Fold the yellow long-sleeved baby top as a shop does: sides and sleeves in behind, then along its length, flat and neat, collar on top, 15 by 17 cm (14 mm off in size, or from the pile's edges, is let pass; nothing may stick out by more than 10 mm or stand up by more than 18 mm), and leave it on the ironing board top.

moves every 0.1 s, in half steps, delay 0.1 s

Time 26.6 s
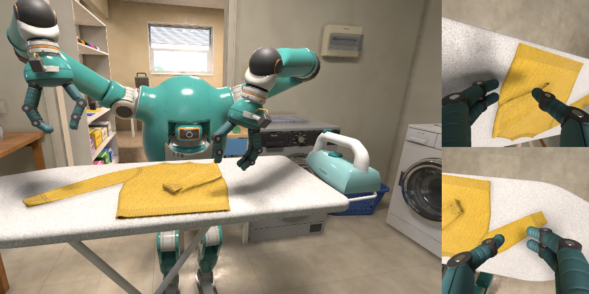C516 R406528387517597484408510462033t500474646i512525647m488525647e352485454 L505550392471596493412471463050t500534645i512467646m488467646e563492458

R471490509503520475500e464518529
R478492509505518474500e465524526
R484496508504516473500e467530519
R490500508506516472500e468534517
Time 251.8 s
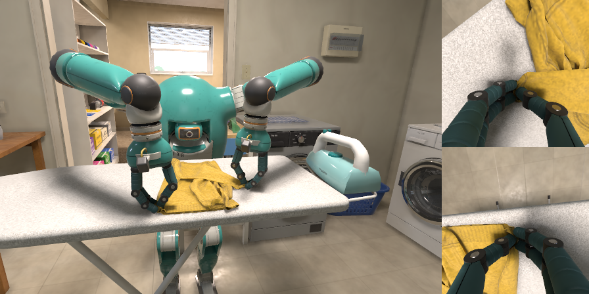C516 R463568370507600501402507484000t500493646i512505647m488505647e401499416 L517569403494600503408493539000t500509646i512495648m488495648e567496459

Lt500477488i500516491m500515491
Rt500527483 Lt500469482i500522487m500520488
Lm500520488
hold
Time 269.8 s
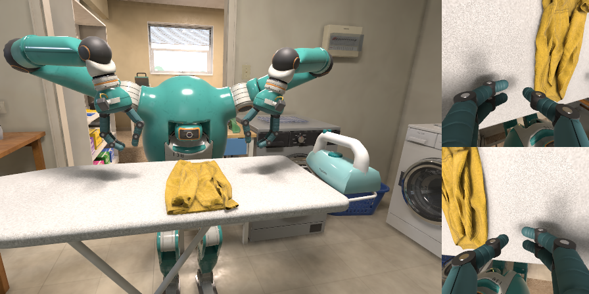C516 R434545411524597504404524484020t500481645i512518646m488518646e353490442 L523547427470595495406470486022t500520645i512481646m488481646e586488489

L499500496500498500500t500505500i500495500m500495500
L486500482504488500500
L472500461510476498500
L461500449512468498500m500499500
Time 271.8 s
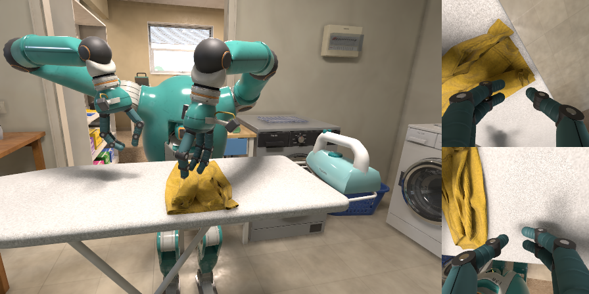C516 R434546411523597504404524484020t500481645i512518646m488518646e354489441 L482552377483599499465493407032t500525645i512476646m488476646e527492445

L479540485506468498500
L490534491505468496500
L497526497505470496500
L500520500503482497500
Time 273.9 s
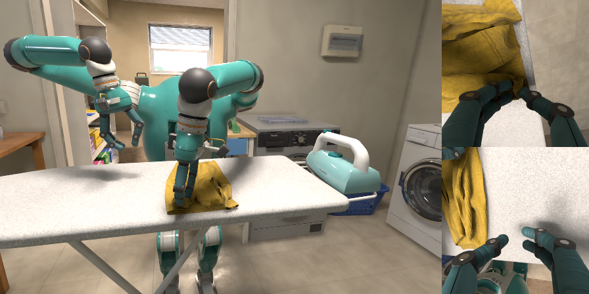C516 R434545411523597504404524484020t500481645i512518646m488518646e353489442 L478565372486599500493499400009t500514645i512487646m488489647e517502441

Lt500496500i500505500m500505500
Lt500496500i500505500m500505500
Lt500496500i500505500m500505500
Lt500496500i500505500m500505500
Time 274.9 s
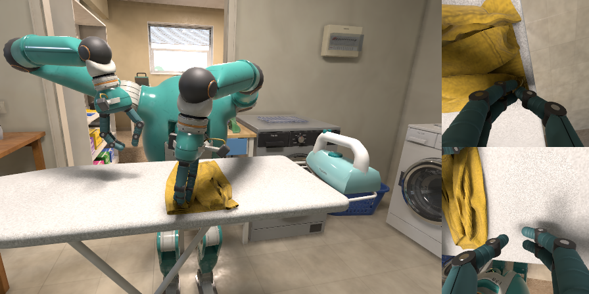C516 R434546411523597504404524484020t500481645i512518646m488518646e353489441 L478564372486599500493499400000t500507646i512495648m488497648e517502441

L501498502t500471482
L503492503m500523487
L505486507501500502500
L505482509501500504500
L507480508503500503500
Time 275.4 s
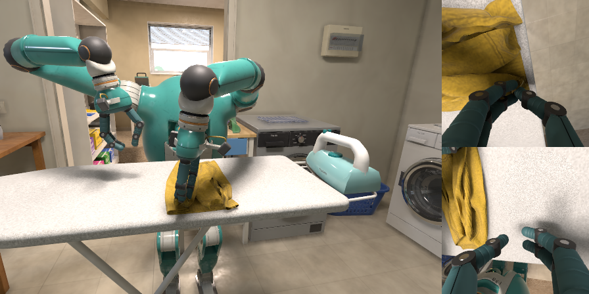C516 R434546411523597504404524484020t500481645i512518646m488518646e353489442 L479563373486599500493499400000t500507646i512495647m488498647e518501441

L508480510503500503500e508482505
L505482509
L505484509501500504500
L504490505
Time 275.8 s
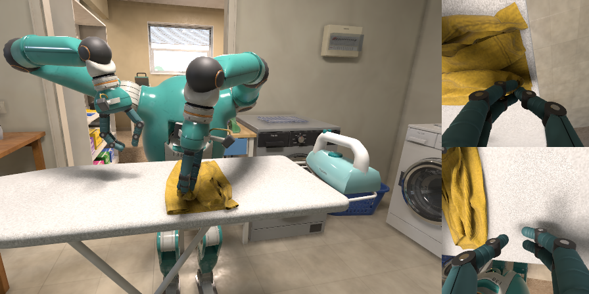C516 R434546411523597504404524484020t500481645i512518646m488518646e353489441 L480559375484599502493500400000t500507646i512495647m488498647e521497442

hold
hold
L500500500
hold
L503498501500504500500
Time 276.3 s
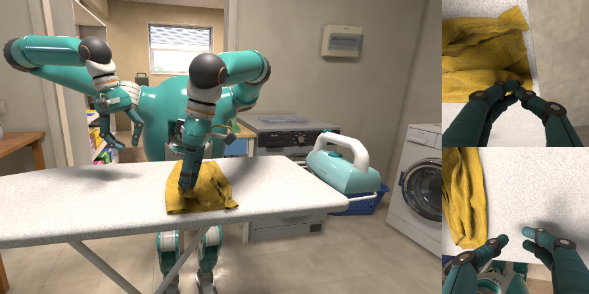C516 R434545411524597504404524484020t500481645i512518646m488518646e353489442 L480558376482598502493501400000t500507646i512495647m488498647e522496442

L508492503500510500500
L513488506500514500500
L516486507501516502500
L516486509501518502500
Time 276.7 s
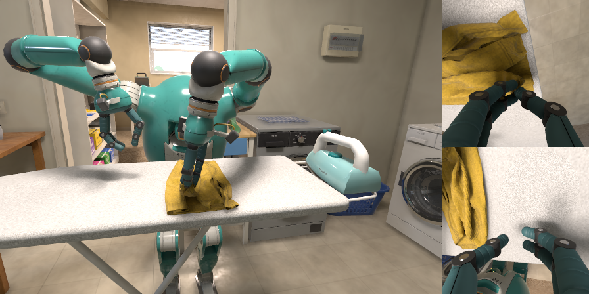C516 R434545411524597504404524484020t500481645i512518646m488518646e353489442 L482556376482598503487501401000t500507646i512495647m488498647e523496443

L519486510499520503500
L520484512498522501500
L521484511498524501500
L522486513498526501500
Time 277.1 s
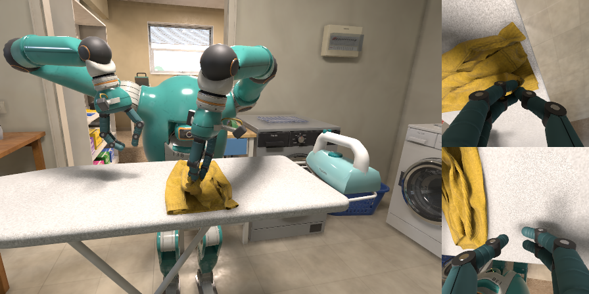C516 R434546411523597504404524484020t500481645i512518646m488518646e353489441 L486553378482598506473500404000t500507646i512495647m488498647e527494444

L523488515497528503500
L525490516497528503500
L528492517496530501500
L529492519494532502500
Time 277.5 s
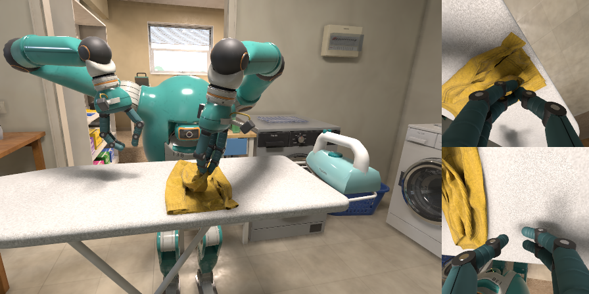C516 R434546411524597504404524484020t500481645i512518646m488518646e353489442 L491550381481598507454498411000t500507646i512495647m488498647e533492445

L529492521493534503500
L532494522493536503500
L532496522493538503500
L531496525493538503500e540488519
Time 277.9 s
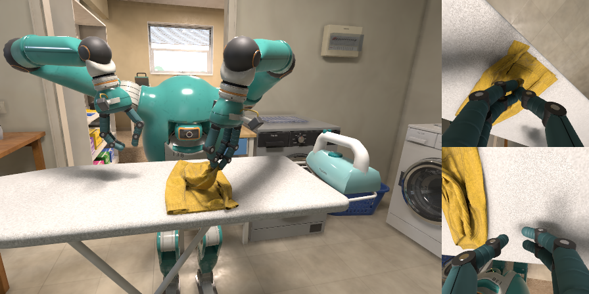C516 R434545411524597504404524484020t500481645i512518646m488518646e353489442 L497549386482598507433493426000t500507646i512495647m488498647e542490449

L532498526493538503500e538488520
L532498526493538503500
L531502525494538502500
L529502525493538503500
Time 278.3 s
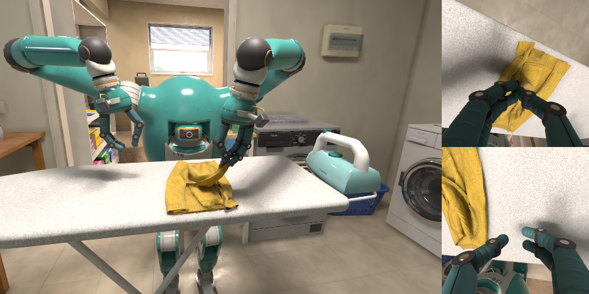C516 R434546411523597504404524484020t500481645i512518646m488518646e353490441 L504548391481598507415488448000t500507646i512496647m488498647e551488453

L527506526492536501500
L525506527490536502500
L525510525490536502500
L525510525492532501500
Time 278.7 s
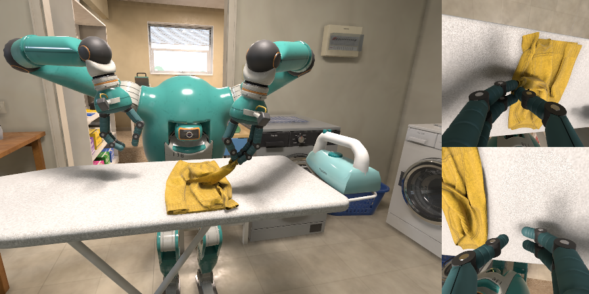C516 R434545411524597504404524484020t500481645i512518646m488518646e353490442 L510549397482598506405484474000t500507646i512496647m488498647e559488457

L521510522492530501500
L521512520492526501500
L519514516494524500500
L517512515494522502500e519500516
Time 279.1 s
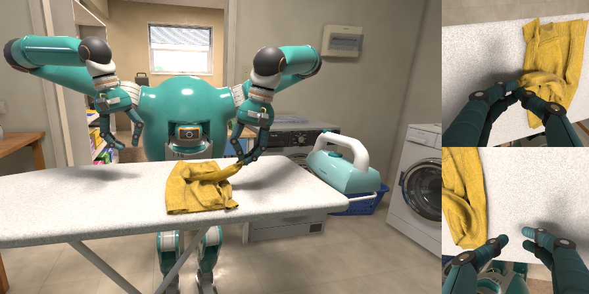C516 R434546411524597504404524484020t500481645i512518646m488518646e353490442 L515552402482598504402482498000t500507646i512496647m488498647e566489462

L514512514494520500500e519500516
L514514514496518500500e518504514
L513514512496516500500
L513516510496514500500
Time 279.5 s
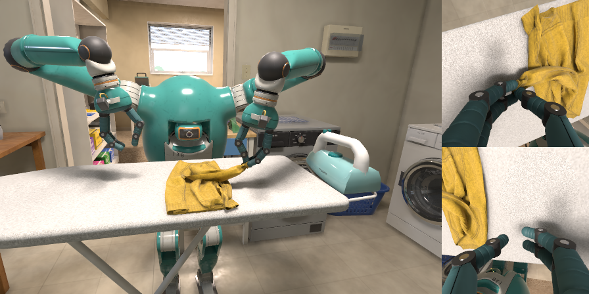C516 R434545411524597504404524484020t500481645i512518646m488518646e353489442 L518554405482598502403482514000t500507646i512496647m488498647e570490465

L510514509496512500500
L509514507498510501500
L507510506498508501500
L505508502497506499500
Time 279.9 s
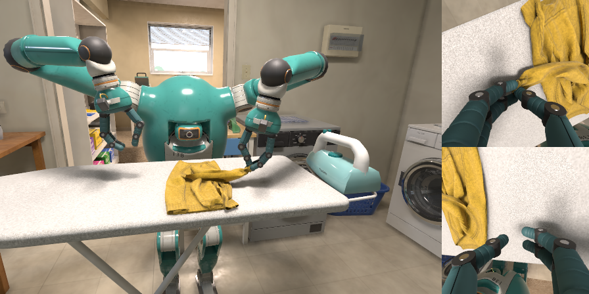C516 R434546411523597504404524484020t500481645i512518646m488518646e353489441 L520558407483598502404483523000t500507646i512496647m488498647e573492467

L503504501
hold
hold
L497486497
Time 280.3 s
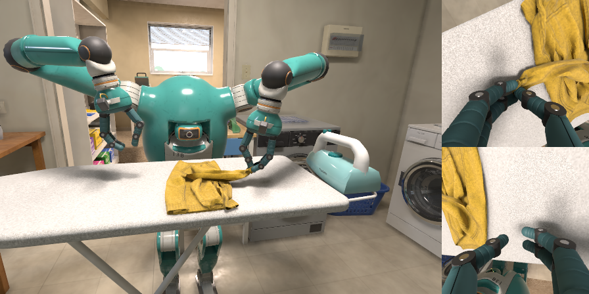C516 R434545411523597504404524484020t500481645i512518646m488518646e353489441 L521559407483599501405483526000t500507646i512496647m488498647e574492467

L492472497501502502500
L489464494
L490462491500504500500
L489462489502504499500
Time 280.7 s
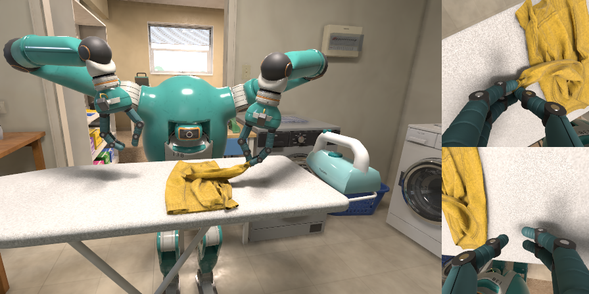C516 R434545411523597504404524484020t500481645i512518646m488518646e353489441 L519553406482598501405483527000t500507646i512496647m488498647e573491467

L489466487503506501500
L488472485503508501500
L489482483503508501500
L489490478501510502500
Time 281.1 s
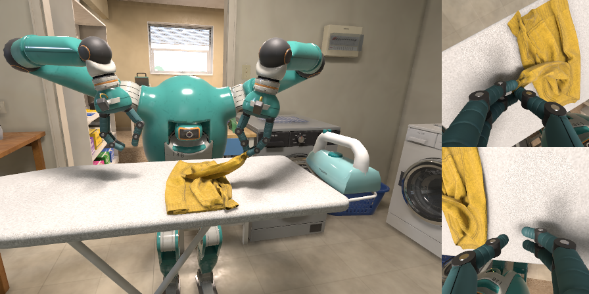C516 R434545411523597504404524484020t500481645i512518646m488518646e353489441 L517546403482598504407482531000t500507646i512496647m488498647e569489464

L491498476501514502500
L494500472500516500500
L496502472500518500500
L498502479500514500500e479502485
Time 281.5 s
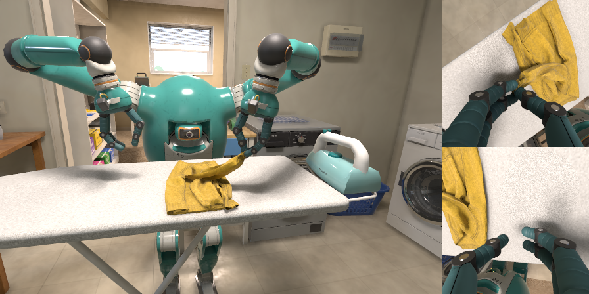C516 R434546411523597504404524484020t500481645i512518646m488518646e353489442 L515545398482598506411481540000t500507646i512496647m488498647e564490460

L501506485498510501500
L504512488498508501500
L507518491497506499500
L508524493497506499500
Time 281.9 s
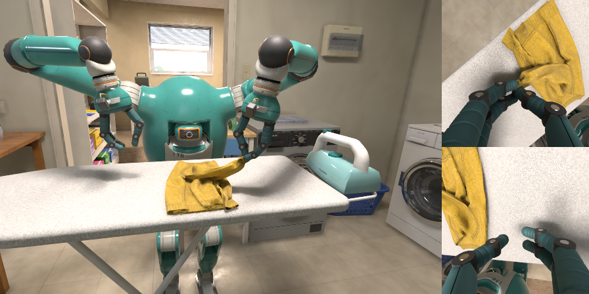C516 R434545411523597504404524484020t500481645i512518646m488518646e353490441 L516547395482598507414481547000t500507646i512496647m488498647e561492457

L509530495497506497500
L510534498
L511532500497502497500
L513528499
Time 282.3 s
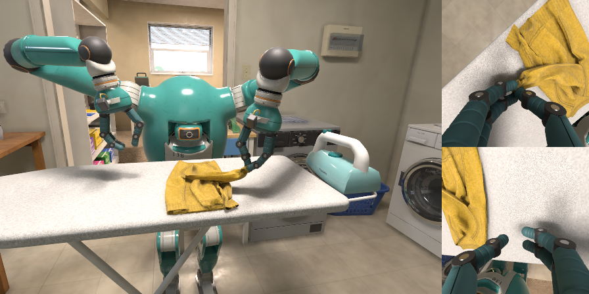C516 R434545411524597504404524484020t500481645i512518646m488518646e353490441 L518554394484599506415483550000t500507646i512496647m488498647e562494456

L511524500497500497500
L504516500
hold
hold
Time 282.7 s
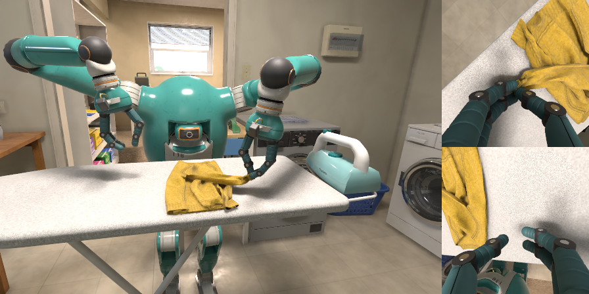C516 R434545411523597504404524484020t500481645i512518646m488518646e353490441 L519558394486599504415485551000t500507646i512496647m488498647e564496457

hold
L496496495500504500500
L492494490500508500500
L487492488501510502500
L486492486501510502500
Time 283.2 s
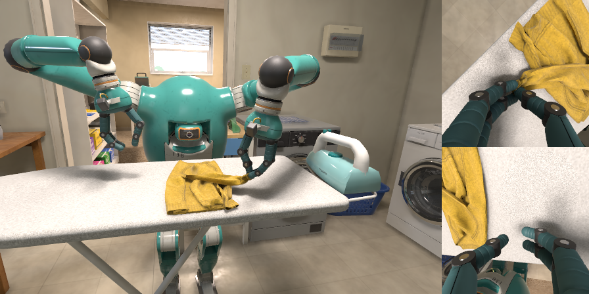C516 R434545411523597504404524484020t500481645i512518646m488518646e353490441 L518557393486599505417485554000t500507646i512496647m488498647e563496456

L483492485498512501500
L481494484498514501500
L480494482498516501500
L479496480498516501500
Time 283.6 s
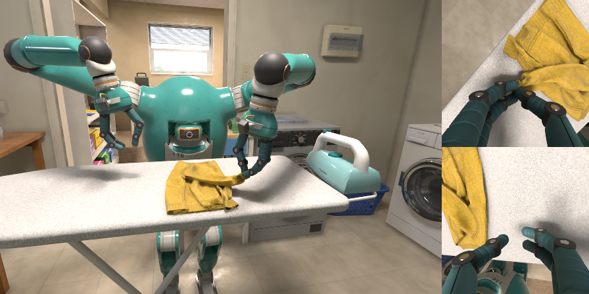C516 R434545411523597504404524484020t500481645i512518646m488518646e353490441 L515555389485599506423485562000t500507646i512496647m488498647e558497453

L478498481498518501500i500523487
L475498480498518501500
L475500480496520501500
L473504480496522501500
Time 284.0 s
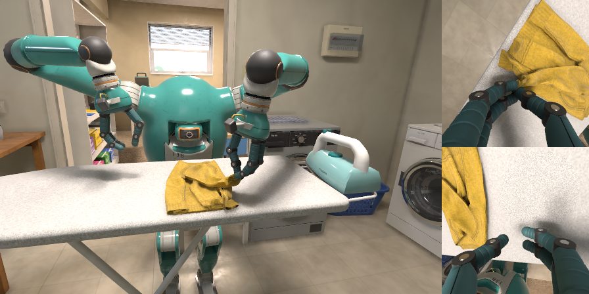C516 R434545411523597504404524484020t500481645i512518646m488518646e353490441 L509555385485599507432485572000t500507646i512496647m488498647e552498449

L473506480498522501500
L473506480498522501500
L474510482497522499500
L475512484497520499500
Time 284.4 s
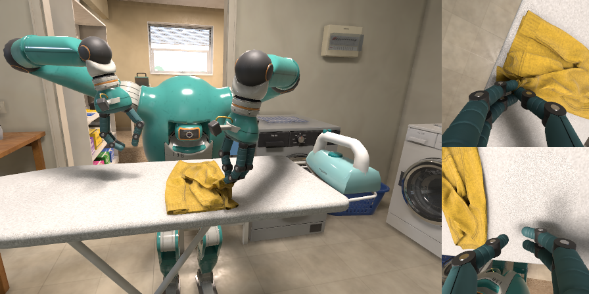C516 R434546411523597504404524484020t500481645i512518646m488518646e353490441 L504556381486599508445486582000t500507646i512496647m488498647e544501445

L477512485497520499500
L480512486497518499500
L480512488498516501500
L483510489500514500500
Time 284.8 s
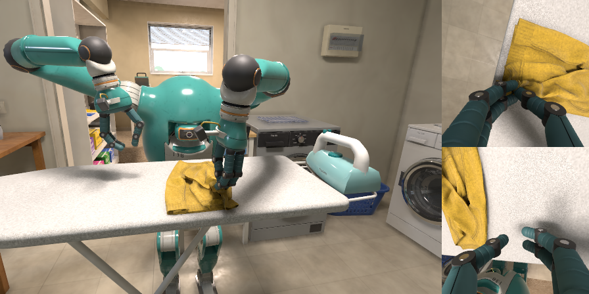C516 R434545411523597504404524484020t500481645i512518646m488518646e353490441 L499559378488599508457487589000t500506646i512496647m488498647e537504442

hold
hold
L500500500
hold
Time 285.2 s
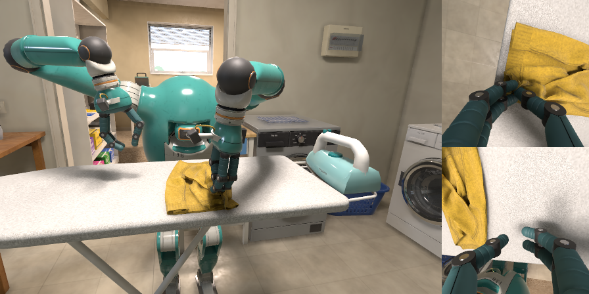C516 R434545411523597504404524484020t500481645i512518646m488518646e353490441 L498560377488599509461487591000t500506646i512496647m488498647e533506441

hold
L500496500502486499500
L499494503504472499500
L499492503504466499500e501486502
L499494503504464499500
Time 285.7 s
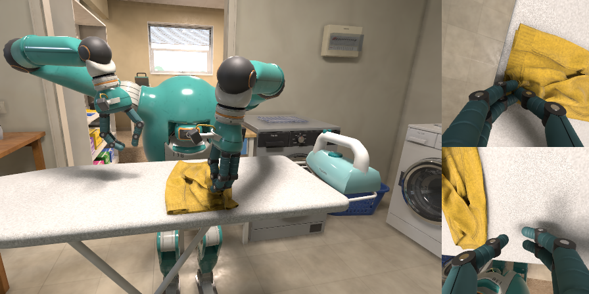C516 R434546411523597504404524484020t500481645i512518646m488518646e353490441 L497559377488599509452486587000t500506646i512496647m488498647e533505441

L499492503503464497500
L498496505506464498500
L497492503506466498500
L497492503506466498500
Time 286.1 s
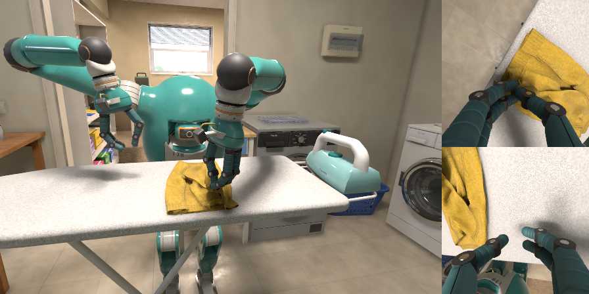C516 R434546411523597504404524484020t500481645i512518646m488518646e353489442 L497558378487599508431485570000t500506646i512496647m488499647e533503442

L495490504504464499500
L495492504504464499500
L497492503506464498500
L496494501506466498500
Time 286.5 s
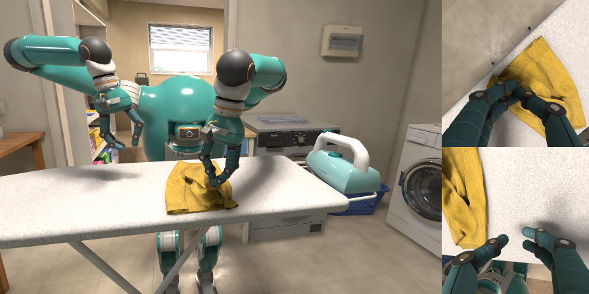C516 R434546411523597504404524484020t500481645i512518646m488518646e353489442 L496556378487599508416484552000t500506646i512495647m488499647e534501442

L494494502506466498500
L493494503506464498500
L488494502506464498500
L487494501504464499500
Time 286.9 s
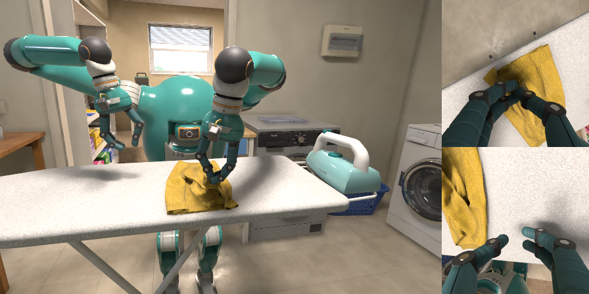C516 R434546411523597504404524484020t500481645i512518646m488518646e353489442 L495555379486599508404484525000t500506646i512495647m488500647e533500442

L487494501504464499500
L485494501506466498500
L485496499506466498500
L484498498506464498500
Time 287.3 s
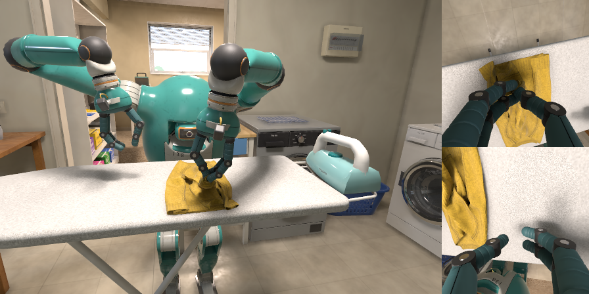C516 R434545411523597504404524484020t500481645i512518646m488518646e353489442 L492553379485599508401486498000t500506646i512495647m488500647e532499443

L484500498506464498500
L485502495506464498500
L483502496504464499500
L483504494504466499500e480496499
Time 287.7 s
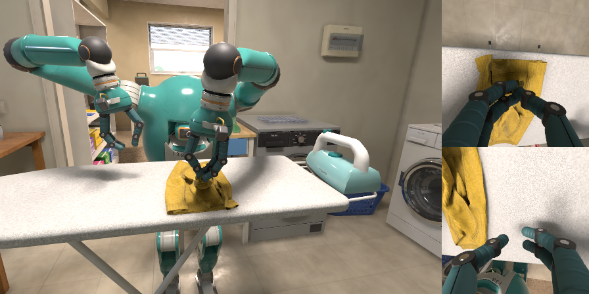C516 R434545411523597504404524484020t500481645i512518646m488518646e353489442 L489553378485599507405488471000t500506646i512495647m488501647e528499442

L483504494506466500500t500473483
L483506494506464500500
L485506495506464498500
L485506495506464498500
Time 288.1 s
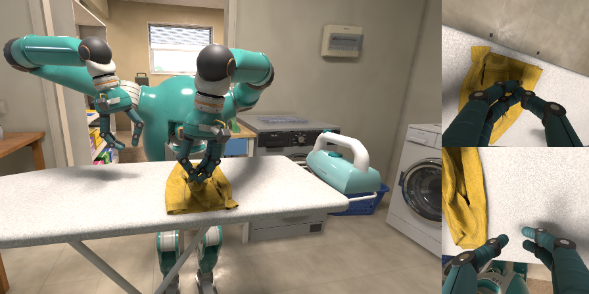C516 R434546411523597504404524484020t500481645i512518646m488518646e353489442 L485554377484598507416490447000t500506646i512495647m488501646e524499442

L485506495506466498500
L487508494506466498500
L490508495506464498500
L492508495506464500500
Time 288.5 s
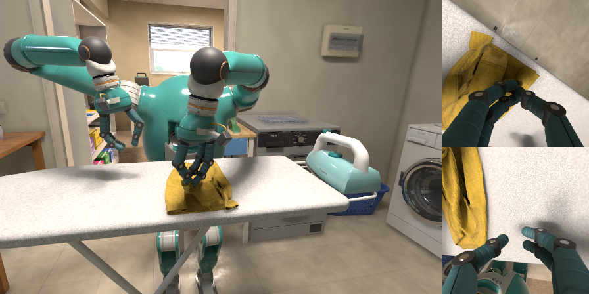C516 R434545411523597504404524484020t500481645i512518646m488518646e353489442 L482555376484598507432494427000t500506645i512495647m488501646e520501441

L490508495506464500500
L490508495506464498500
L492508495506466498500
L494508496506466498500
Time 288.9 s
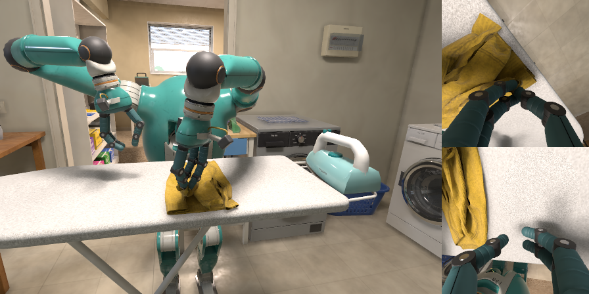C516 R434546411523597504404524484020t500481645i512518646m488518646e353489442 L480557375483598506454498411000t500506645i512495647m488502646e518502441

L494508496506464500500
L494506496506464500500
L494508496506464498500
L495506498506468498500
